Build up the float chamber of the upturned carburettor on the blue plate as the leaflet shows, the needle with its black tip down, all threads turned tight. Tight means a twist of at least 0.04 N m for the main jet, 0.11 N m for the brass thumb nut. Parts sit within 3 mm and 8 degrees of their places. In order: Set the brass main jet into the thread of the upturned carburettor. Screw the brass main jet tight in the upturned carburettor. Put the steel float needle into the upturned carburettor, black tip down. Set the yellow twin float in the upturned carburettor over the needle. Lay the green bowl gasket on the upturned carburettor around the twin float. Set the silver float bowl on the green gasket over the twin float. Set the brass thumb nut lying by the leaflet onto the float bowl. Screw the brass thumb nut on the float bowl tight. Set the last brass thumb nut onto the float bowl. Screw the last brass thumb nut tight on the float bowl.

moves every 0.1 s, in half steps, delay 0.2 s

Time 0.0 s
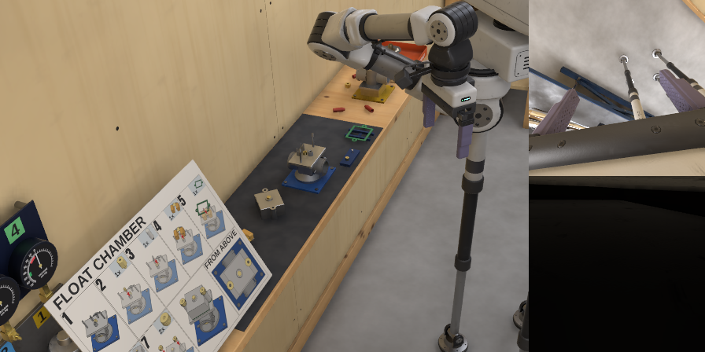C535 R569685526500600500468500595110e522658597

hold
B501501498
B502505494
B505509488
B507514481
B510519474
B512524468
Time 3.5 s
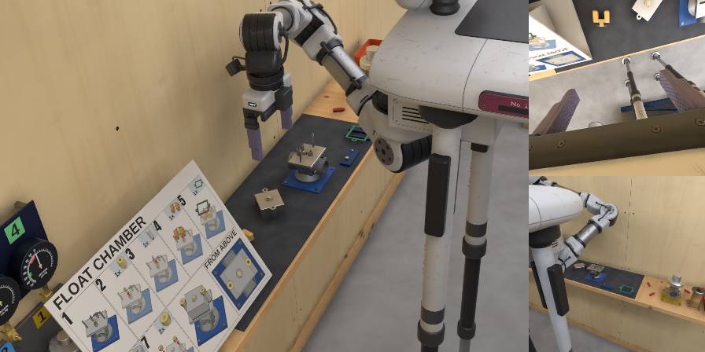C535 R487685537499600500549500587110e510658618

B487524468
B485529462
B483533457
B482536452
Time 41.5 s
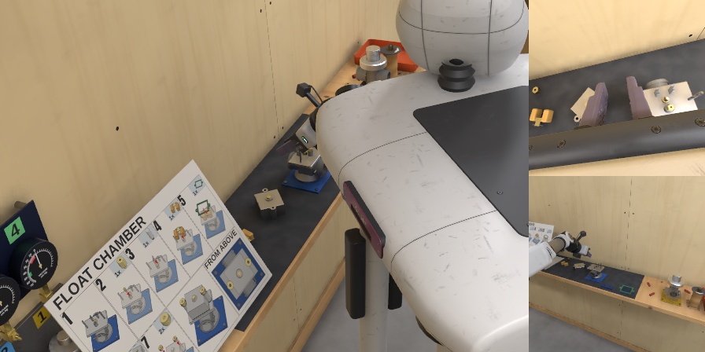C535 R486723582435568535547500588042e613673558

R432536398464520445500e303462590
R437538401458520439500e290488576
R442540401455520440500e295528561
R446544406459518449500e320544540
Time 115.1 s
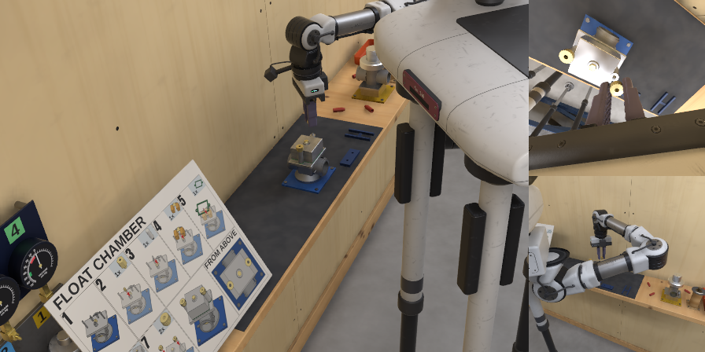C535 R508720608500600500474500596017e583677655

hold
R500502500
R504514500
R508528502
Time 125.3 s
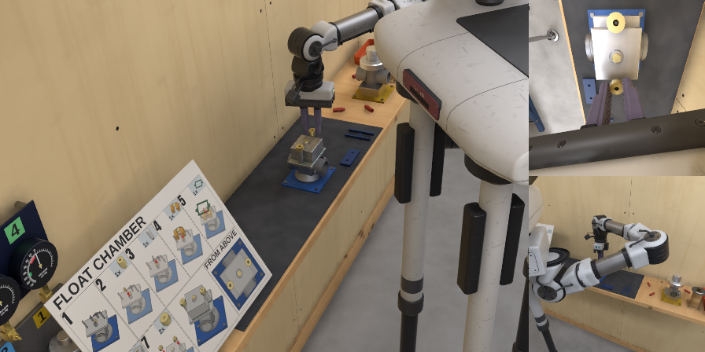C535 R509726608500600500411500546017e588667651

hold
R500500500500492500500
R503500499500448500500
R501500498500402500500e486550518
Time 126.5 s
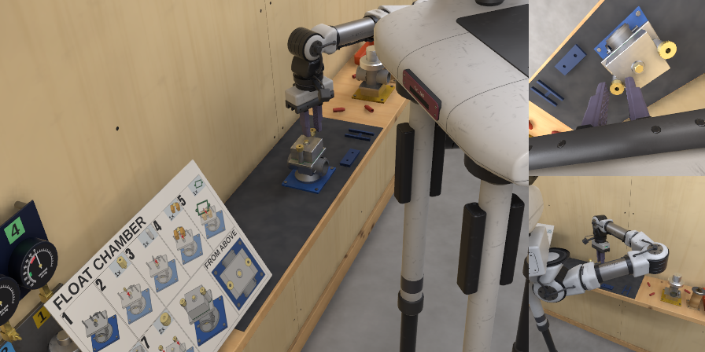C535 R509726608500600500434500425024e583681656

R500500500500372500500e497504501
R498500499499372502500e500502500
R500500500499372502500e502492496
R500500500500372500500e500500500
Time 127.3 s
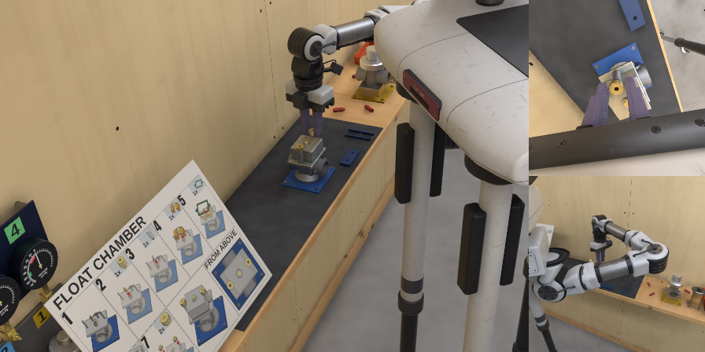C535 R508726607500600500588500452024e583681656

R500500500500372500500e503492499
R500500500500372500500e499504502
R500500500500372500500e503494499
R500500500498372499500e497506501
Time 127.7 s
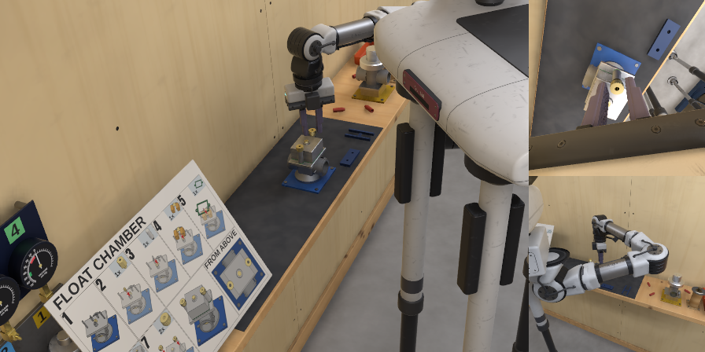C535 R509726608500600500587500549024e583681656

R500500500500372500500e503496499
R500500500498372499500e496510503
R500500500500372500500
R500500500498380499476
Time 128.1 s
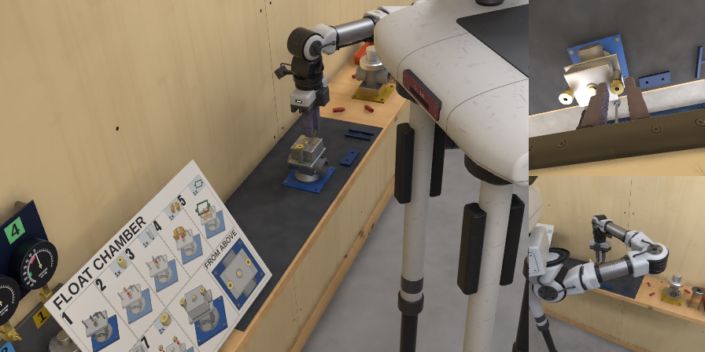C535 R508726607500600500527500596024e583681656

R500502500500420500500
R500500500
R500500500500494500500
hold
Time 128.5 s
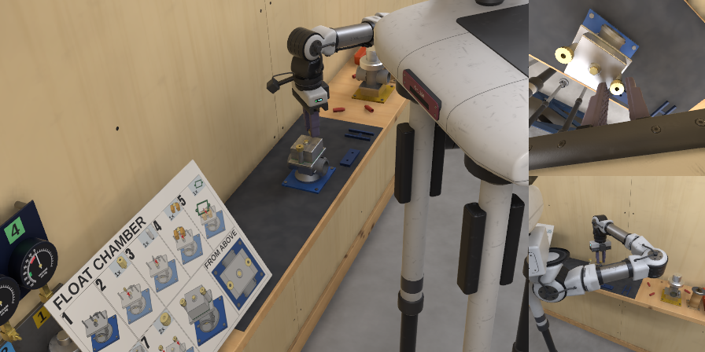C535 R508726607500600500460500592022e581688657

hold
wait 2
R500500500500550500500
R500500500500600500500
R500500500502626501500
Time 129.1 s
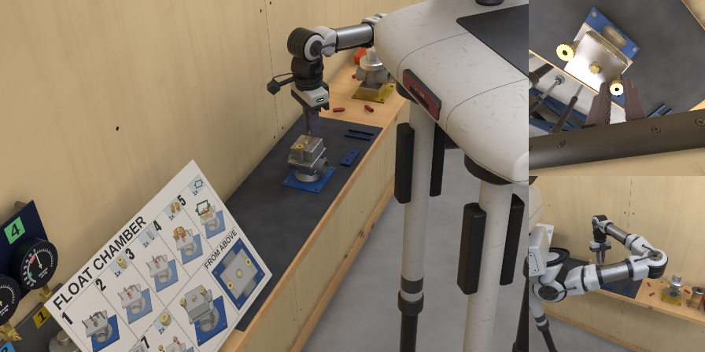C535 R508726608500600500461500592017e581687657

R500498500502628501500
R500498500500628500500
R500498500500628500500e517438480
R500498500500628500500e511452483
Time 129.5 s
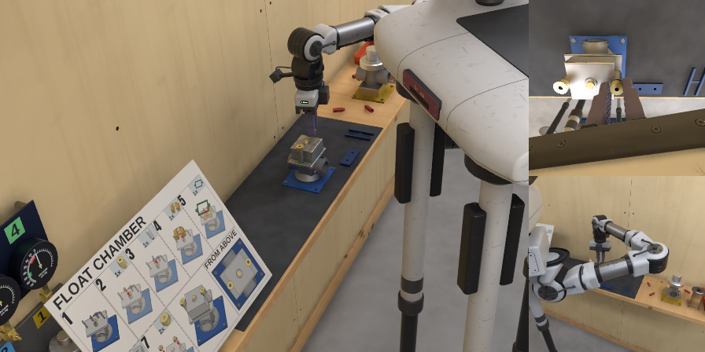C535 R508726608500600500545500589017e585677655

R500498500500628500500e507474490
R500498500500628500500e498498499
R500498500501628498500e499494497
R500498500501628498500e497502501
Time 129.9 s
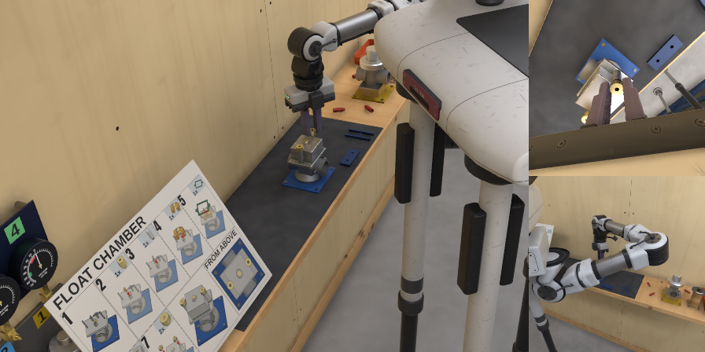C535 R509726608500600500598500521017e587671653

R498498499502628501500e498498499
R498498499502628501500e500498500
R498498499502628501500e500498500
R500498500500628500500e501496498
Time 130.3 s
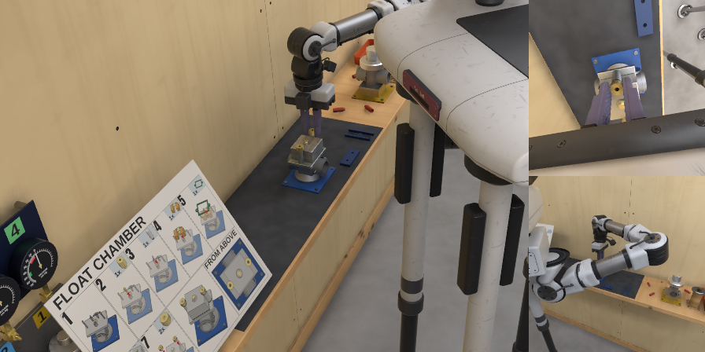C535 R509726608500600500577500436017e586670653

R500498500500628500500e497504501
R498498499502628501500e501496498
R498498499502628501500e498500499
R498498499502628501500e498498499
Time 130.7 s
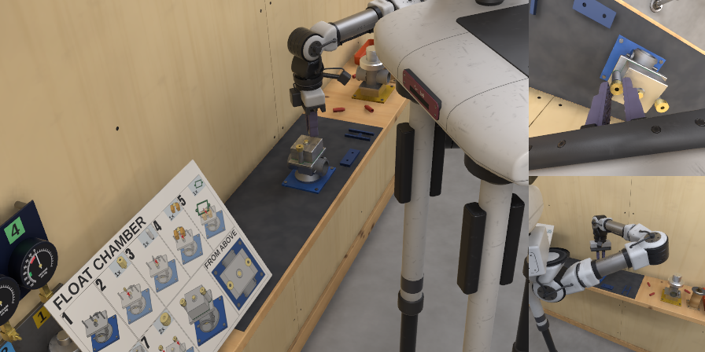C535 R509726608500600500498500400017e586670653

R500498500500628500500e500500500
R500498500500628500500e496506503
R500498500500628500500e497504501
R500498500500628500500e498500499
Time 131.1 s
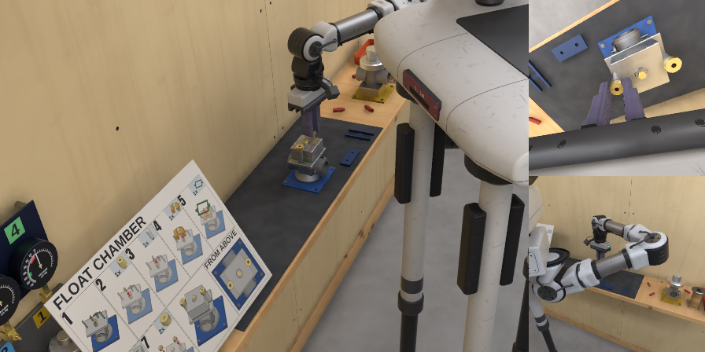C535 R509726607500600500421500439017e586671653

R500498500500628500500e505480491
R500498500501628498500e500488496
R500498500501620498510e501484494
R500498500500578500507
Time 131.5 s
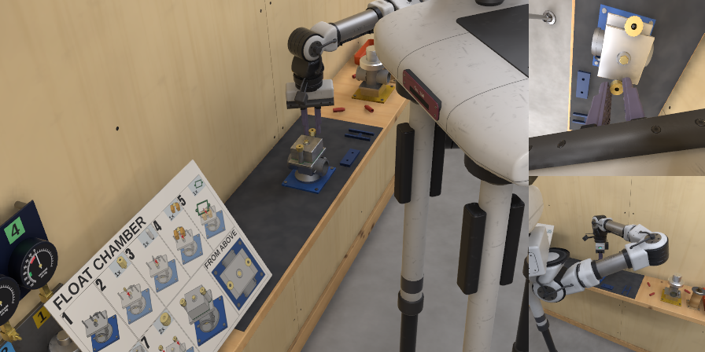C535 R509726607500600500403500524017e587669652

R500498500500532500500
hold
hold
hold
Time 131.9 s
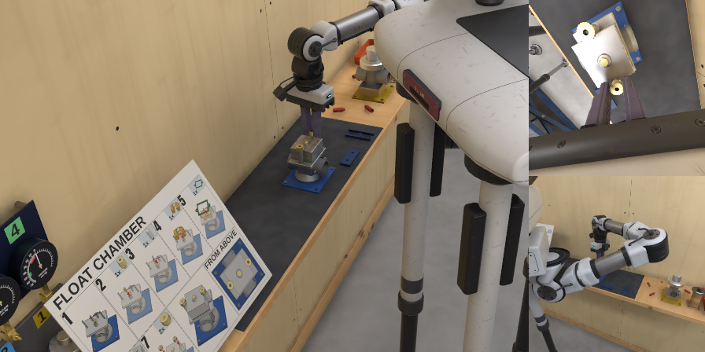C535 R509726607500600500424500565027e587667651

R500500500500492500500
R500500500500450500500
R500500500500404500500
R500500500500378500500e483558520
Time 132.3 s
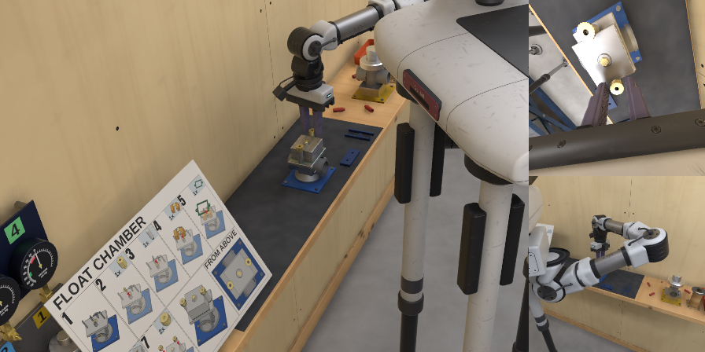C535 R509726608500600500421500561024e587669652

R500500500500372500500
R500500500500372500500
R500502500500372500500e493520505
R500502500500372500500e496512503
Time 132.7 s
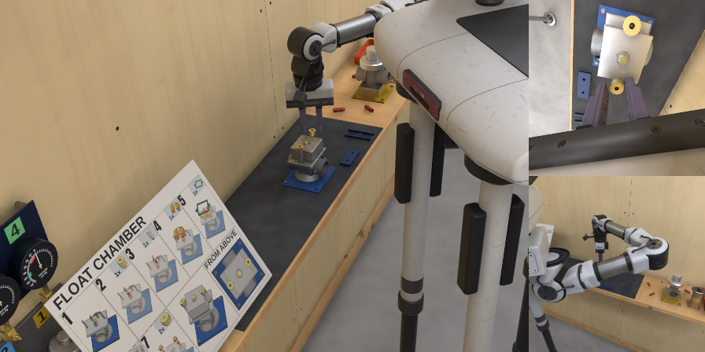C535 R509725608500600500402500481024e584680656

R500500500500372500500e500500500
R500500500498372499500e496510503
R500500500498372499500e501494498
R500500500500372500500e503494499
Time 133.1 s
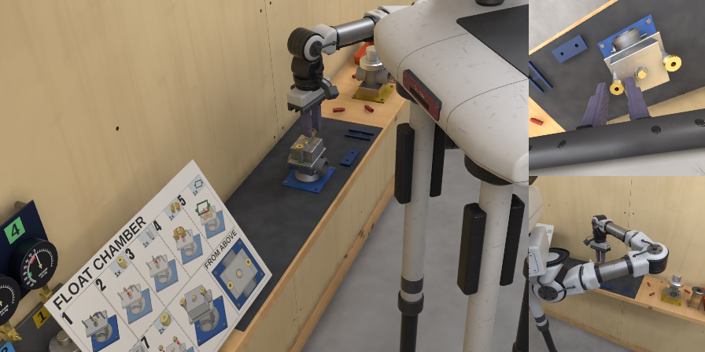C535 R508726608500600500453500412024e583681656

R500498500500372500500e503494499
R500498500498372499500e499504502
R500500500498372499500e500500500
R500500500497372501500e502502501
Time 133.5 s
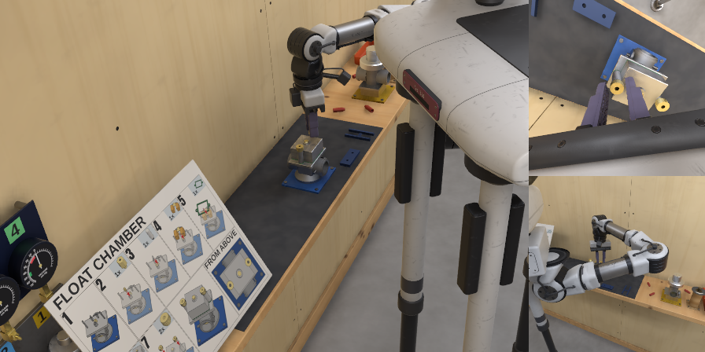C535 R509726607500600500540500408024e583681656

R500500500499372502500e502504501
R500500500500372500500e503494499
R500502500500370500500e500500500
R500500500498370499500e501494498
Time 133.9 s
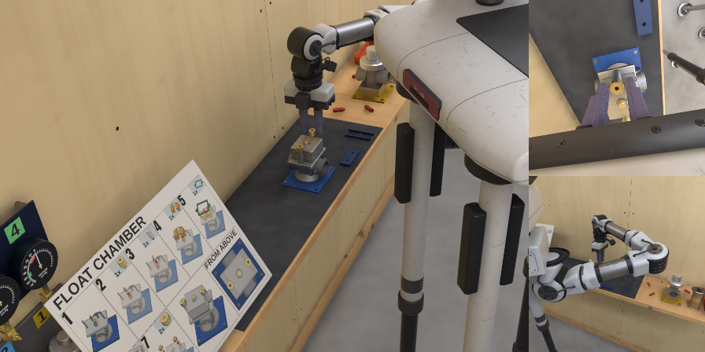C535 R508726608500600500597500474024e583681656

R500500500498372499500e499506502
R500500500500372500500e500498500
R500500500500372500500e497506501
R500500500500372500500e503494499
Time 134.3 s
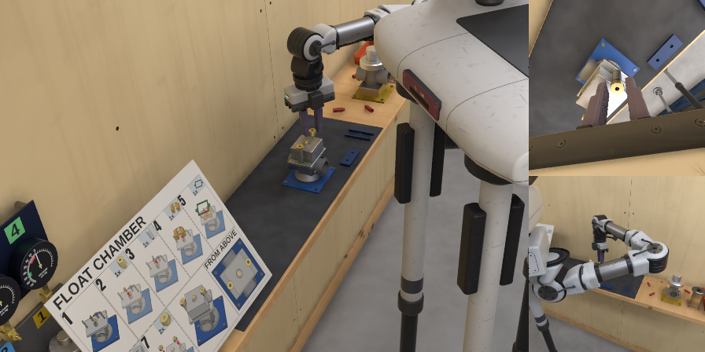C535 R509726608500600500580500560024e583681656

R500500500498372499500e499506502
R500500500498372499500
R500500500500380500476
R500500500500422500500
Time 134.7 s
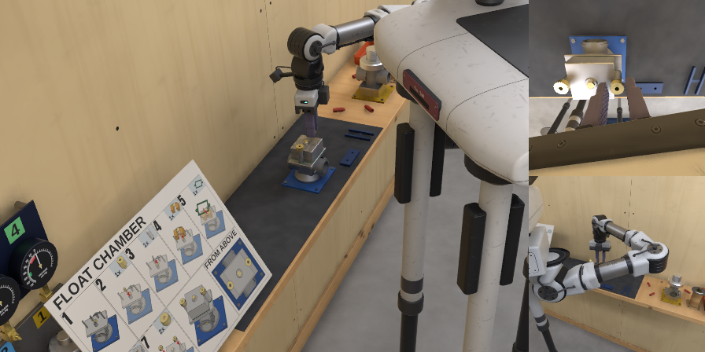C535 R509726608500600500503500600024e582683656

R500500500500468500500
R500500500500494500500
hold
hold
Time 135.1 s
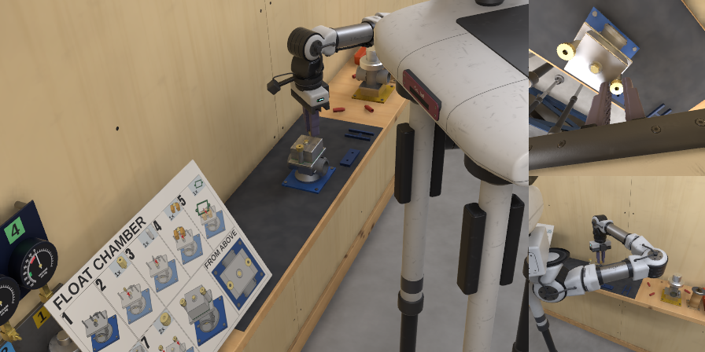C535 R508726608500600500458500591017e581687657

R500500500500550500500
R500500500500600500500
R500500500500628500500
R500500500502628501500
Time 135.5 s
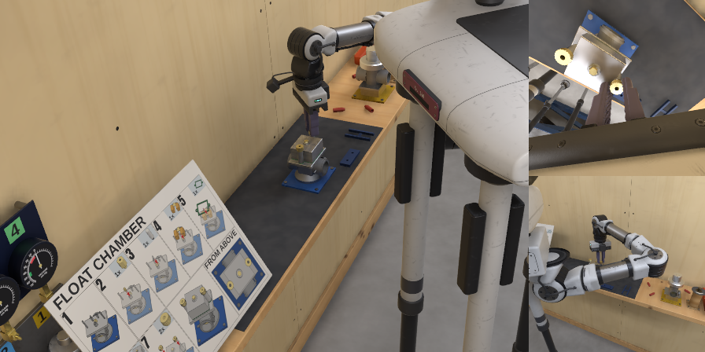C535 R509726608500600500489500599017e582684657

R500500500502628501500
R500500500500628500500
R500500500500628500500e509462487
R500500500500628500500e503476490
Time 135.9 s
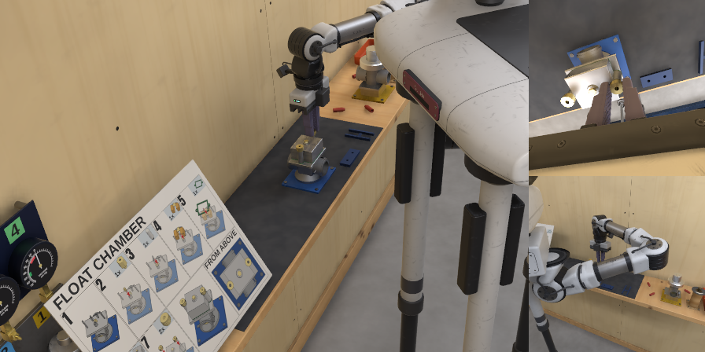C535 R509726608500600500571500570017e586673654

R500500500500628500500e501496498
R500500500500628500500e498498499
R500500500501628498500e497500501
R500500500501628498500e497502501
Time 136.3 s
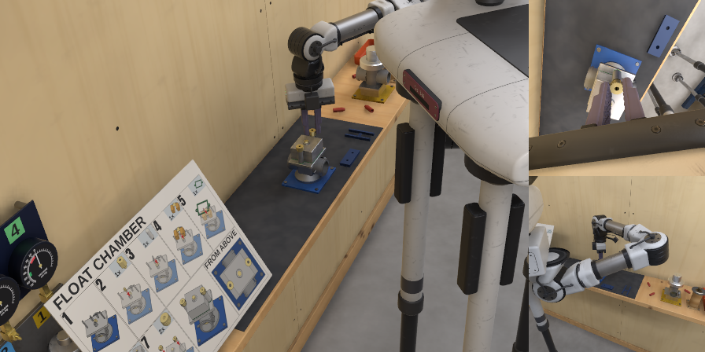C535 R509726608500600500599500488017e587671653

R500500500500628500500e499496497
R500500500500630500500e502502501
R500500500502630501500e501496498
R500498500502628501500e496504500
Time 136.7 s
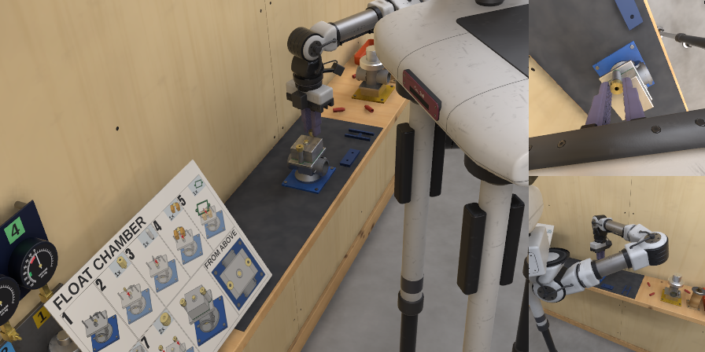C535 R509726608500600500552500415017e587670653

R500498500500628500500e498500499
R500498500500628500500e501496498
R500498500500628500500e498500499
R500498500500628500500e499494497
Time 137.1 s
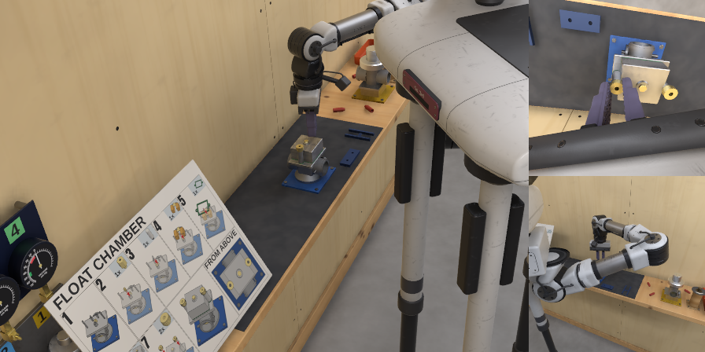C535 R509726608500600500466500406017e587670653

R500498500501628498500e497500501
R500498500501628498500e498496499
R500498500500628500500e498500499
R500498500502630501500e498500499
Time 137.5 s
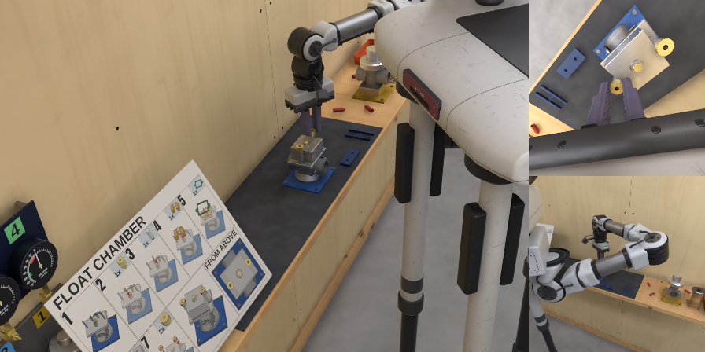C535 R509726608500600500405500468017e586670653

R500498500503630499500e499494497
R500498500500620500510
R498498499500578500507
R500498500500532500500
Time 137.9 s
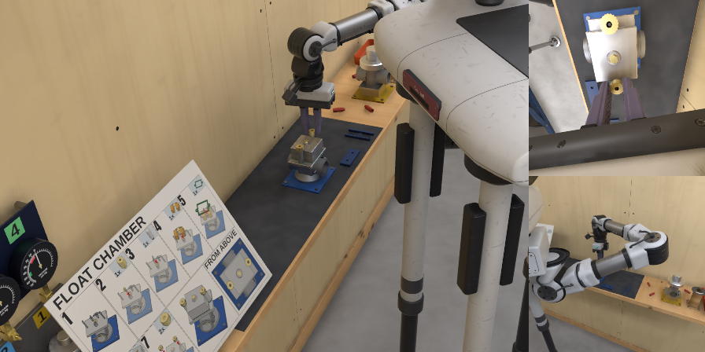C535 R509726608500600500415500553017e587668652

hold
hold
hold
R500500500500492500500
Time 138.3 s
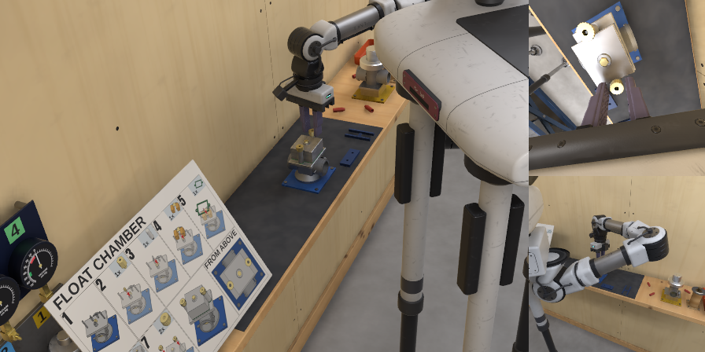C535 R509726608500600500424500565024e588666651

R500500500500452500500e492528511
R500500500500408500500
R500502500500384500500
R500502500500380500500
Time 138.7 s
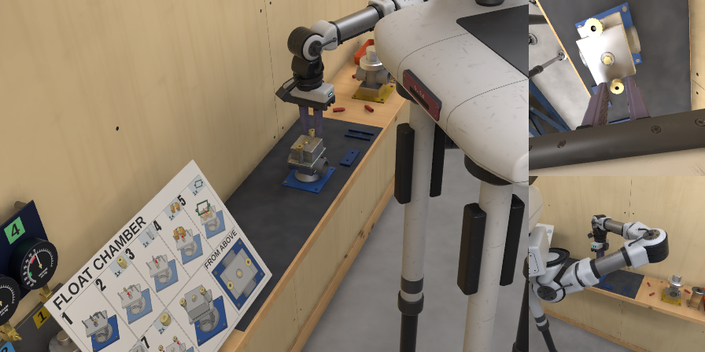C535 R509725608500600500407500538024e586671653

R500502500500378500500e481554515
R500502500498378499500e488534510
R500502500500378500500e494516503
R500500500500378500500e498498499
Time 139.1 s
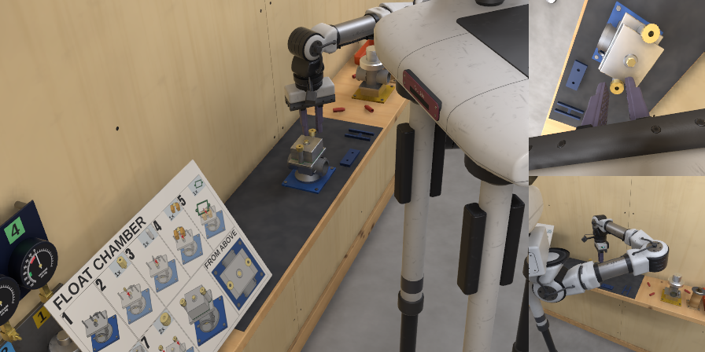C535 R508726608500600500411500455024e584680656

R501500498500378500500e497504501
R500500500500378500500e500498500
R500500500500378500500e500500500
R500500500500378500500e501496498
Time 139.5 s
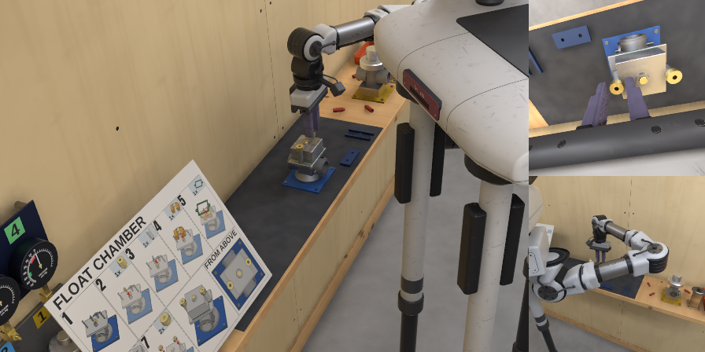C535 R508726607500600500475500403024e583681656

R500500500498378499500e499506502
R500500500498378499500e502500501
R500500500498378499500e499504502
R500500500500386500476e500500500
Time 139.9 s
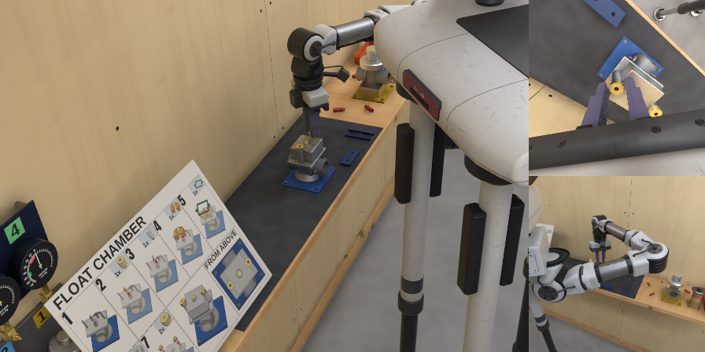C535 R508726607500600500557500418024e583681656

R500500500500426500500
R500500500500470500500
hold
hold
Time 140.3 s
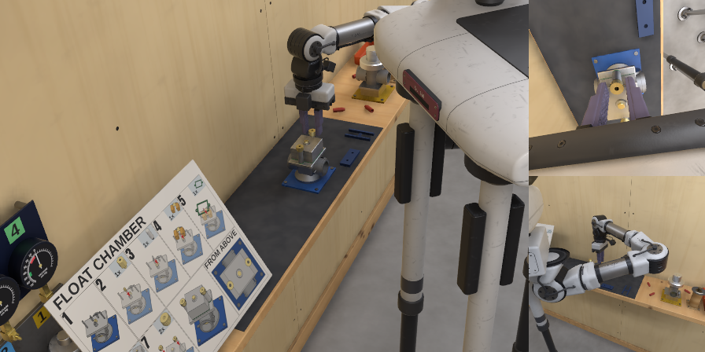C535 R509726607500600500591500459024e583681656

hold
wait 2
R500500500500544500500
R500500500500590500500
R500500500500614500500
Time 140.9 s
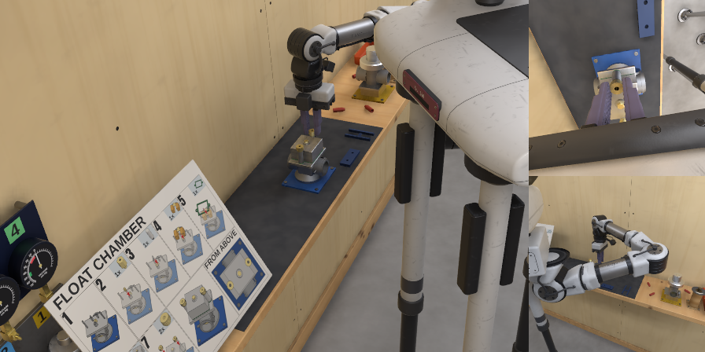C535 R508726607500600500590500457017e583680656

R500500500502614501500
R500500500502614501500e511464488
R500500500502614501500e506482494
R500500500500614500500e499506502
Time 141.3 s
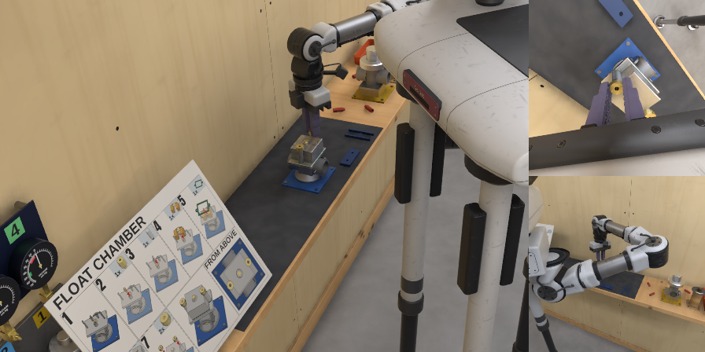C535 R509726607500600500535500406017e586671653

R500498500500616500500e500500500
R500498500500616500500e497504501
R500498500500616500500e502490496
R500498500500614500500e498500499
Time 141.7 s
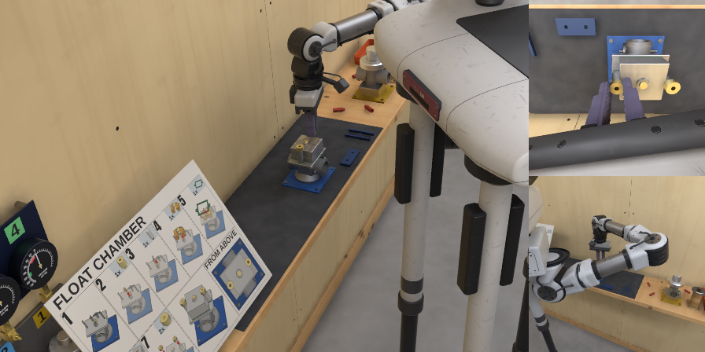C535 R509726608500600500456500410017e586671653

R500498500501612498500e500488496
R500498500501598498500e497500501
R500498500502584501500e497504501
R500498500502576501500
